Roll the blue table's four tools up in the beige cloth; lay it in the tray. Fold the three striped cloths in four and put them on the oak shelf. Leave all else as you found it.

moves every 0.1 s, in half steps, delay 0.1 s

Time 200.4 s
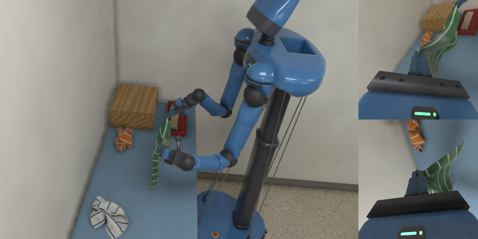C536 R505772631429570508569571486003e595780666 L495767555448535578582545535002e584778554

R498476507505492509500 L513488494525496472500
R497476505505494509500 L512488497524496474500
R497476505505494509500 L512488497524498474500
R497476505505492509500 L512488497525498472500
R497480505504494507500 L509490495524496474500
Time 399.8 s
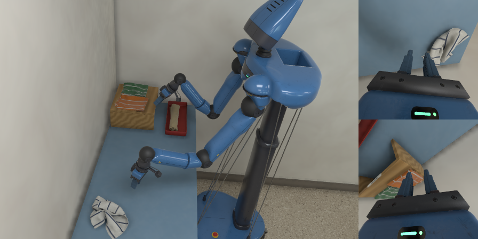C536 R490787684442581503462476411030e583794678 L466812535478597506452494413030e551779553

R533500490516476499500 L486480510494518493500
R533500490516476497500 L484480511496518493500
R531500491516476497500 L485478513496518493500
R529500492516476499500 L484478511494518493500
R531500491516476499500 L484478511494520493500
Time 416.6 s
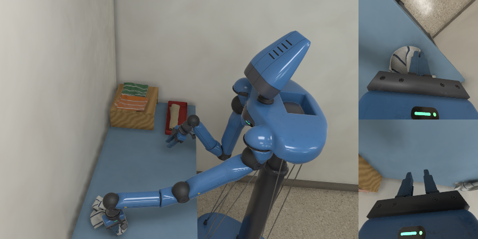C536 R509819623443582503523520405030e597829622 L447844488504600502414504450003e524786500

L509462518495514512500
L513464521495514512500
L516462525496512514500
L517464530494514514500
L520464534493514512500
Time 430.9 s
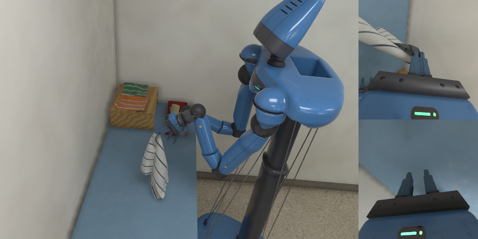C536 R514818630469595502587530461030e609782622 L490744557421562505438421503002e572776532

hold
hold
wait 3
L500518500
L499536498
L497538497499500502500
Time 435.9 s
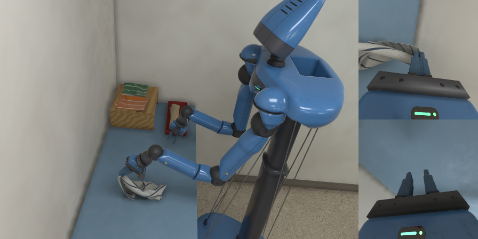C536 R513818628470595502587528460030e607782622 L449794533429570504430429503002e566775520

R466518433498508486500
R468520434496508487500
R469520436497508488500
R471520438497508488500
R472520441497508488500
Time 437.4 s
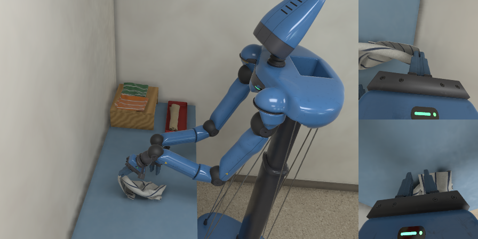C536 R490838578500600498582499442030e565771607 L448794533429570504430429503002e566775520

R487522470498504494500
R492520479
R495520489
R496518493
R496518493
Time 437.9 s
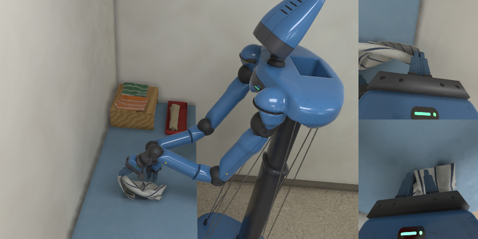C536 R488844573503600498581496441030e559766603 L448794533429570504430429503002e566775520

R496518495
R497514497
R499508498
R500502500
hold
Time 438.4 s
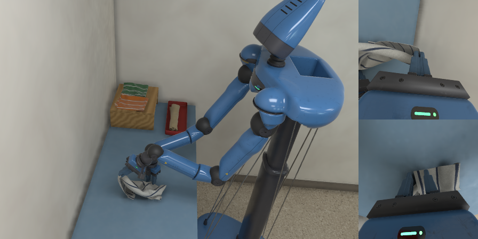C536 R487847572503600498581496441030e556764602 L448794533429570504430429503002e566775520

hold
R502504499
R502510499
R500510500
R499510498
R499510498
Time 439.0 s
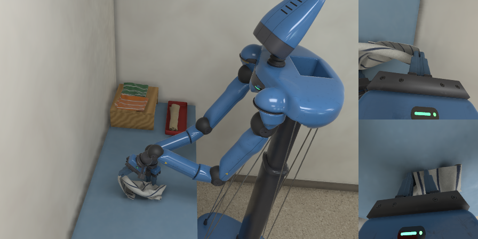C536 R487850572503600498581496441030e555764601 L448794533429570504430429503002e566775520

R499508498
R502506499
hold
hold
hold
R502504499499500498496
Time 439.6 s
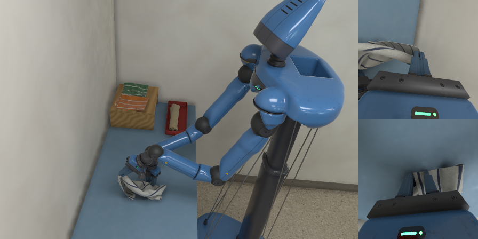C536 R487851572503600497581496441030e554763601 L449794533429570504430429503002e566775520

R504504499499500498492
R506504498
R506504498499500498494
R506504498
R506504498499500498495
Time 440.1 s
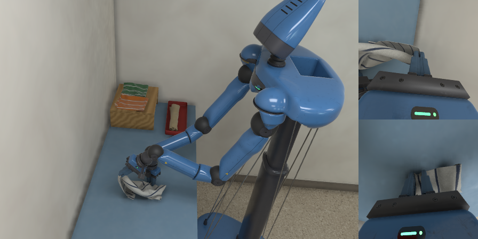C536 R487851571504600497581495441019e554763601 L449794533429570504430429503002e566775520

R506504498
R504504499498500499497
R506504498
R506504500499500498497
R506504498
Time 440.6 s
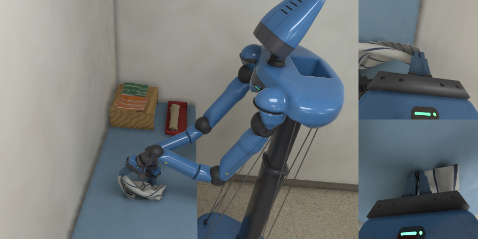C536 R488850571505600495581493441007e554763601 L449794533429570504430429503002e566775520

R506504498499500498497
R506504498499500496500
R506504498499500496497
R506504498
hold
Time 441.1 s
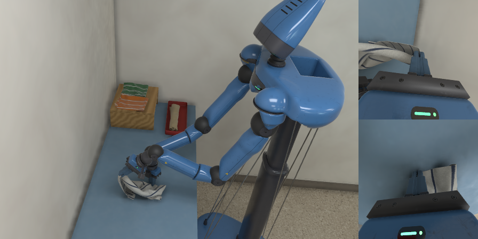C536 R489850570507600495580491441002e554762601 L448794533429570504430429503002e566775520

R504504501
R504504501
hold
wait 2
R502492501499498502500 L502498499
R505478503499494504500 L504496499
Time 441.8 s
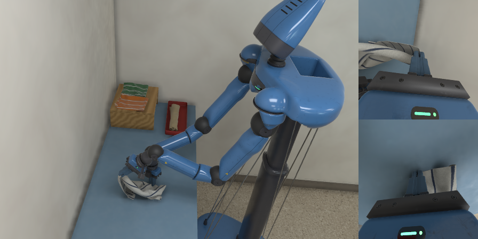C536 R489850570506600494581491442002e555764601 L449794533429570504430429503002e566775520

R504466505500492506500 L506494498
R504462507500492508500 L508492498
R505458509504490513500 L511488495
R503452510506488519500 L512484492
R503446512508486521500 L512480492
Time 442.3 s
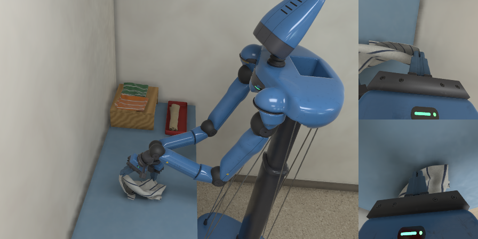C536 R490840572497600496586500448002e563770604 L450792532429570504430429503002e567776519

R505442515508486521500 L514476492
R505438515508486519500 L516474491
R505438517508486519500 L518472491
R506438519508486519500 L519472488
R506438521508486519500 L521474487
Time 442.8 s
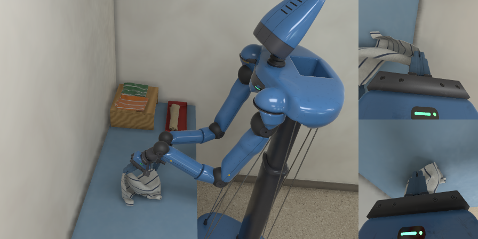C536 R492822577477597501590522462002e577776609 L455784529429570504430429503002e569777518

R507436523505488517500 L524472489
R507436523505488515500 L526472488
R507436525506488515500 L528470488499500502500
R508436527507486517500 L530470487
R507436525507486517500 L531472487
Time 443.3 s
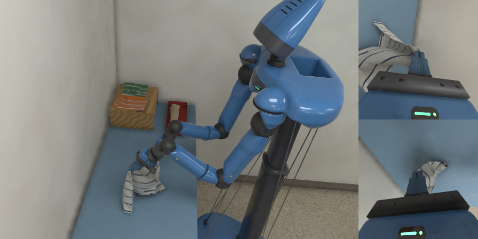C536 R494804583461592502589538475002e584779612 L463776526428569504431428504002e573778517

R507436523505488517500 L531474487
R509438522505490517500 L533474484
R509438522506492515500 L537474483501500502500
R506438521506494515500 L539474484
R508440521506494515500 L541474482
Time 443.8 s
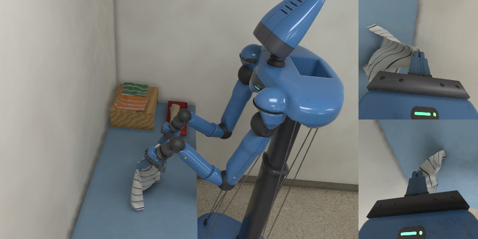C536 R496786590447585503584552486002e588780614 L473769522427569504432427503002e577779516

R508440521507492517500 L541476482
R508444519507492517500 L541478484
R505450517506492515500 L537480485501500502500
R503456516506494515500 L533484486
R504462513503496512500 L530488487
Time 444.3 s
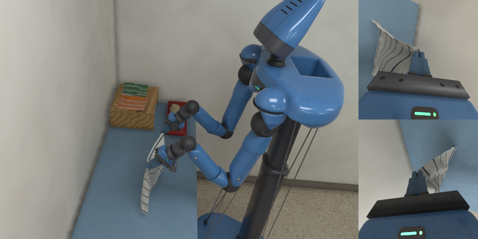C536 R497771595435576504576565495002e590781615 L484763517427568504432427503002e582781514

R503468512500498508500 L528490490
R503472512500500506500 L526492490
R503472512502500506500 L524492491499500498500
R503474510502500506500 L522494491
R502480508500500506500 L521496492
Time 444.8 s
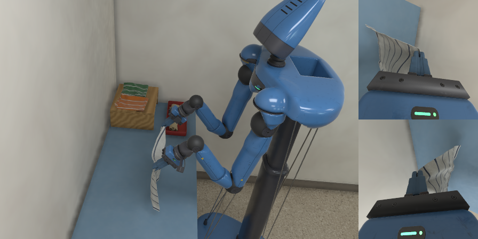C536 R498764598431572504572569496002e589781615 L490761515427569504432427503002e585781514

R500484508500500506500 L517496493499500498500
R500486506502500506500 L515496494
R501492504 L510498497
hold
R500500500
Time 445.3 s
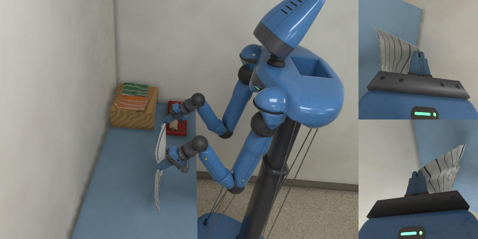C536 R499760599428569504569572497002e589781615 L494761513428569504431428503002e587781514

hold
hold
hold
hold
hold
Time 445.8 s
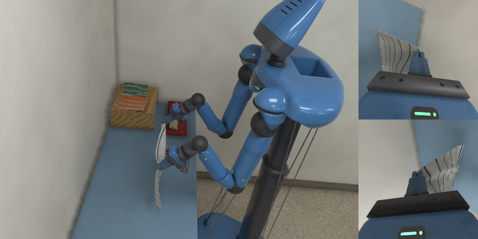C536 R498761599428569504569572497002e589781615 L494761513428569504431428503002e587781514

hold
hold
hold
hold
hold
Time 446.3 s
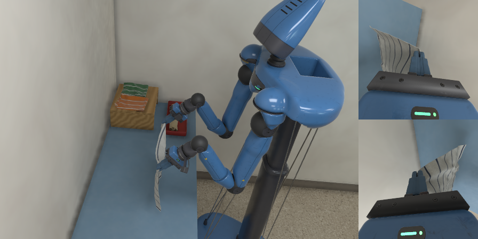C536 R498761599428569504569572497002e589781615 L494761513428569504431428503002e587781514

hold
hold
hold
hold
hold
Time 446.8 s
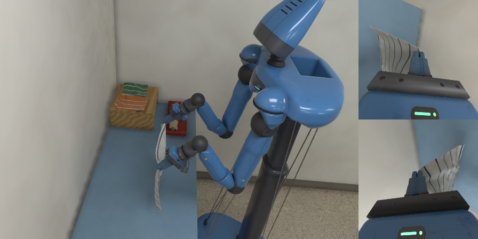C536 R499761599428569504569572497002e589781615 L494761513428569504431428503002e587781514

hold
hold
hold
hold
hold
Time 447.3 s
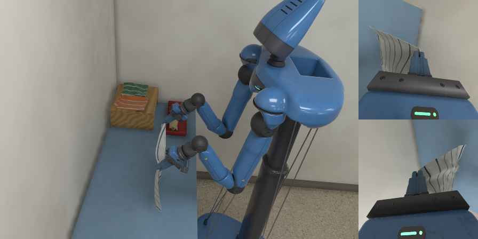C536 R499761599428569504569572497002e589781615 L494761513428569504431428503002e587781514

hold
hold
R501512502499500498500 L499512498499500498500
R501526502499500496500 L499526498499500496500
R501532502498500494500 L499532498500500494500
R499532502500500494500 L499532498500500494500
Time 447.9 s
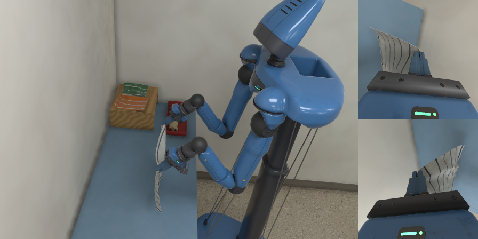C536 R498764600430571504571570496002e592781616 L494764513430571504429429504002e589782514

R498530501500500494500 L499530498500500494500
R496530501500500494500 L498530499498500494500
R492530500498500494500 L494532500498500494500
R488530501498500494500 L488532501500500494500
R484530501501500496500 L482530503500500494500
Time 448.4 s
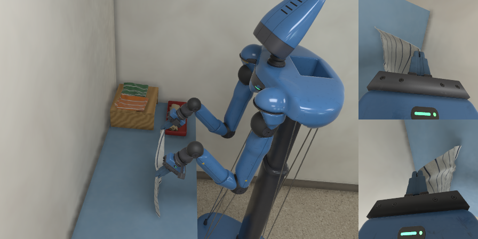C536 R497772600434575503575566496002e593781617 L493772513433574503426433504002e591782514

R477532500501500496500 L478530502500500494500
R473532502500500494500 L473530502500500494500
R471532502500500494500 L471532500498500494500
R470532503499500496500 L471534502499500496500
R470534503499500498500 L470534503
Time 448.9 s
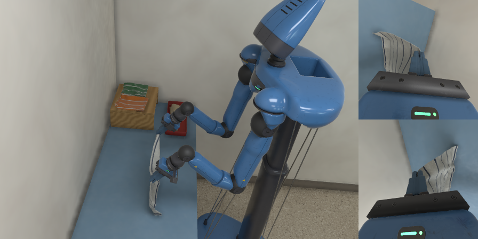C536 R491781600438578504578562496002e590781617 L486781513438579503422438504002e588781514

R469534501499500498500 L467534501499500498500
R467534501499500498500 L467534501499500496500
R463534502499500498500 L465534502
R461536503501500498500 L461536501501500498500
R461536501501500498500 L461538501
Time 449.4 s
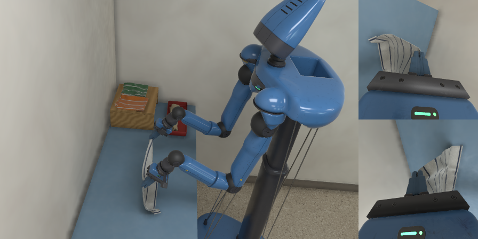C536 R481791601440580503580560495002e586780617 L477791514440580503420440504002e583781514

R463536501499500498500 L463536502499500498500
R465536502499500498500 L463534502499500496500
R466534504499500498500 L465534502
R466534504499498498500 L468534503
R467534501499498498500 L468534503499500498500
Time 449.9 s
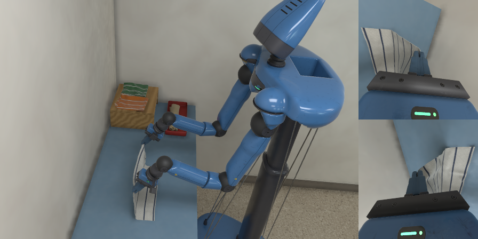C536 R471802601442582503581558495002e579778616 L466802514442582503418442504002e576779514

R467534501499500498500 L467534501
R467532501499500498500 L467532501499502498500
R469532501501500498500 L467532501
R469532501501500498500 L467532501499500498500
R468532503499500498500 L470532503
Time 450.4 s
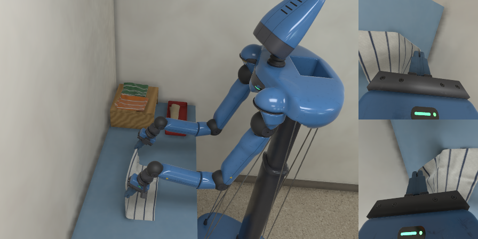C536 R460812602444583503583556496002e570774615 L455812515444583503417444505002e567776514

R470532503499500498500 L470532503501500498500
R470532503499500498500 L470532503501500496500
R470532503499500498500 L469532501
R469532501499500498500 L469530501
R473528500499500498500 L473528502499500498500
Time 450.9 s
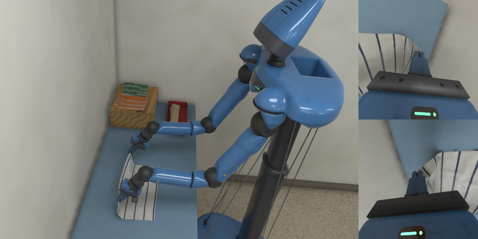C536 R451822602446584503584554495002e561770614 L446822515446584503416446505002e557771514

R485516500 L486516502
R496504501
L502498499
hold
hold
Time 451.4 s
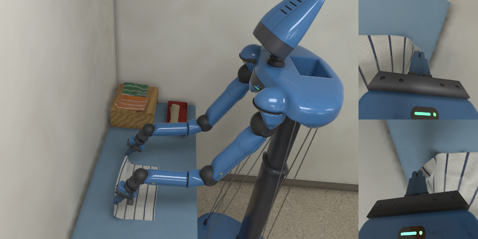C536 R448825603447584503584554495002e558768614 L444825515447585503416447505002e555770514

hold
R513498500501500502500 L513498500501500502500
R528498502502500506500 L527498500500500506500
R537498504500500508500 L535498498500500508500
R538496503500500508500 L537496499500500508500
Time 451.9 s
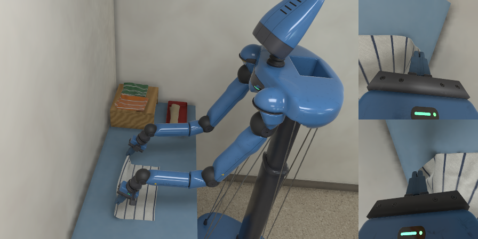C536 R452825603444583503583556495002e565772615 L447825515444583503417444505002e562774514

R537496504500500508500 L537496499500500508500
R534498502500500508500 L535500498500500508500
R534504501500500506500 L532504497500500508500
R533508499502500506500 L533506499500500506500
R535512498502500508500 L535512498500500506500
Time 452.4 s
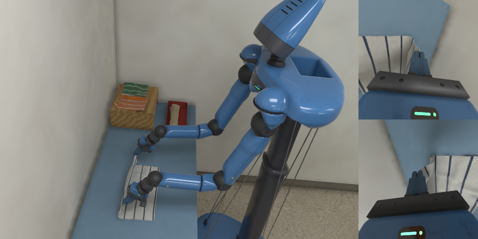C536 R462825603438579503579562495002e578778616 L457825515438578503422438504002e575779514

R537516499500500508500 L537518498500500508500
R537520499500500508500 L539522497500500508500
R537524499500500508500 L537522499500500508500
R537526499500500508500 L537524499500500508500
R535524498500500508500 L535524498500500508500
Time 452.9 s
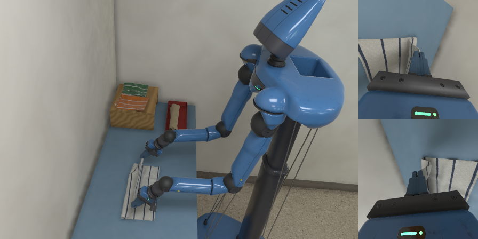C536 R471830603433574504574567496002e588781618 L466830514433574503426433504002e586781514

R535524498500500508500 L535524498501500510500
R537524498501500510500 L535524498501500510500
R537524498501500510500 L537524498500500508500
R535524498501498510500 L537524498500500508500
R535526498501498510500 L535528498501500510500
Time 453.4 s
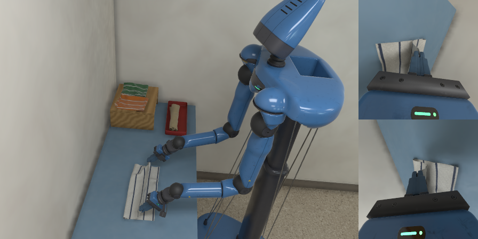C536 R481837603427568504568573496002e600782620 L476837514427568504432427504002e598782514

R533526499500500508500 L530526497501500510500
R518518499 L520516498
R506506498
R500500500
hold
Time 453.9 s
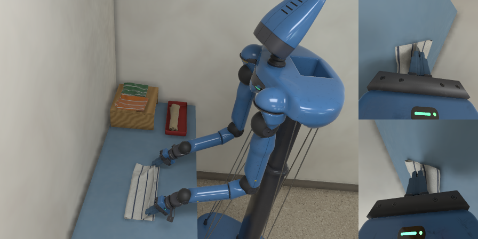C536 R488842602423564504564577497002e606782622 L483842514423564504436423503002e605782515

hold
hold
R501498502
hold
hold
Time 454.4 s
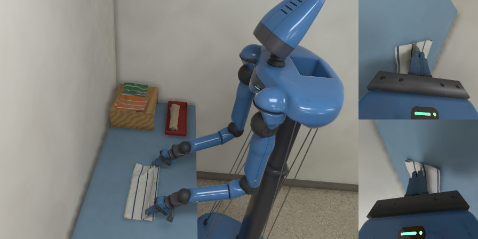C536 R488842602424564504564577497002e606782622 L483842514423564504436423503002e605782515

hold
hold
hold
R504504501499500504500 L504504501501500502500
R508510500 L510510499499500504500
R510512499499500504500 L514512498500500506500
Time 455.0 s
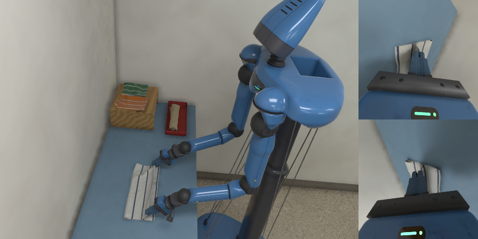C536 R488842603423564504563577497002e607782622 L483842514423564504436423503002e605782515

R508512500502500506500 L514512498
R508512500502500506500 L512514499501500504500
R508510500 L510512499499500504500
R506508500499500502500 L506506500
L502502501501500502500
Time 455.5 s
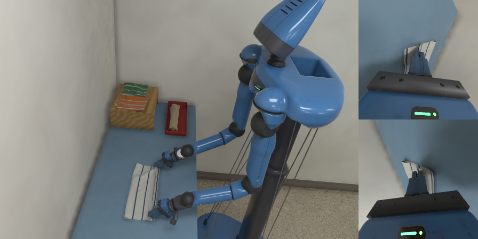C536 R490845602420560504560580497002e609782623 L486846513420560504440420503002e608782515

hold
hold
hold
hold
R494496500500500500510 L494496500500500500510
R488494501502500499521 L488494501500500500521
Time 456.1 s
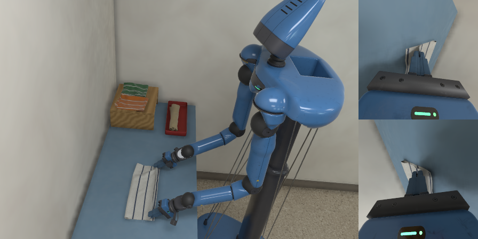C536 R491846602420560504560580496002e609782623 L487846513420560504440420503002e608782515

R488492501 L488492501
R492490500500500500533 L492490500500500500532
R496488501 L496488499
R500486500 L500486500
R506484500 L506484500
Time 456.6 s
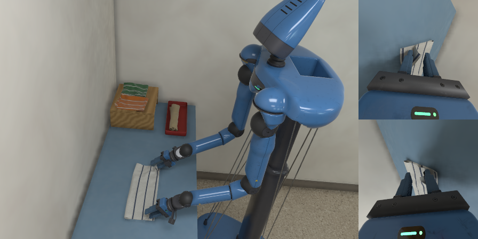C536 R488844603420560504560580497035e608782622 L484844513420560504440420503035e607782515

R512482499 L513482500
R523482500 L523480500
R531478499 L531478499
R537474498 L537474498
R539474497 L541476496
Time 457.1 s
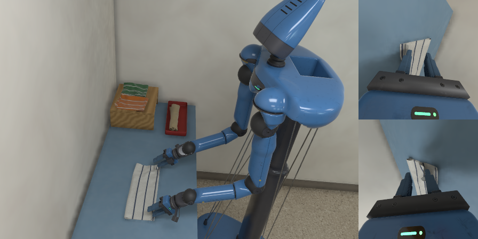C536 R494838602420560504560580497035e615782625 L490838513420560504440420503034e615781515

R527484498 L527484498
hold
hold
hold
hold
